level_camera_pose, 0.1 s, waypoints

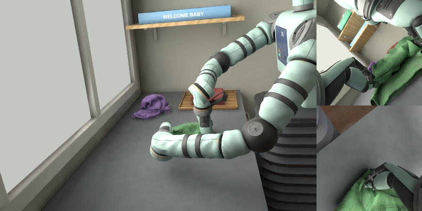R 152 468 986, 17 67 72, -15 74 -66, 0, tips 13 40 104, 17 52 105, 4 50 105. L -4 462 978, 1 72 69, -2 70 -72, 0, tips 12 -27 104, 17 -39 104, 6 -40 105. Base. Camera 1290, -3 32 95, 100 9 0
R538617496517567572485574434000t500500500i500500500m500500500 L499615494501572569498570428000t500500500i500500500m500500500 B500500500

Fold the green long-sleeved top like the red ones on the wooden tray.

R537617496520560577485580442000t502519491i500488496m500492497 L499615494501567574499574433000t504478492i499511494m498507496
